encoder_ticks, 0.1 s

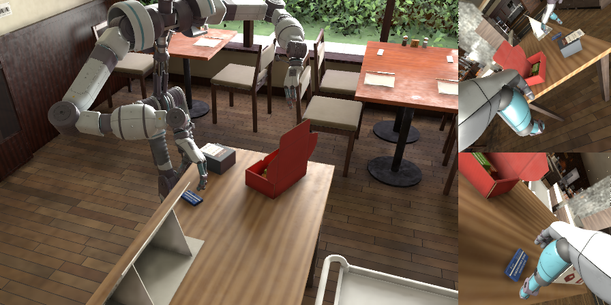R joints 27 58 -39 123 17 -78 41, 560 -346 96, 1 -33 -94, 100 6 -1, 111, tips 21 -8 154, 30 124 154, 6 124 155. L joints 68 78 -73 118 87 -44 -28, 553 328 203, 12 7 -99, -49 87 0, 37, tips 21 -18 153, 22 -97 155, 9 -55 93. Torso joints 555. Base. Camera 1636 -1202 1111, -59 59 -54, 71 70 -1
2361,2710,1602,3445,2236,1163,2519,111,21,-8,154,30,124,154,6,124,155,2820,2939,1221,3389,3040,1551,1727,37,21,-18,153,22,-97,155,9,-55,93,555,0,0,2048

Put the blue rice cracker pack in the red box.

2360,2708,1601,3441,2234,1166,2519,112,21,-9,154,30,125,154,6,124,155,2820,2939,1221,3389,3040,1551,1727,37,21,-18,154,21,-97,154,9,-55,93,555,0,0,2048
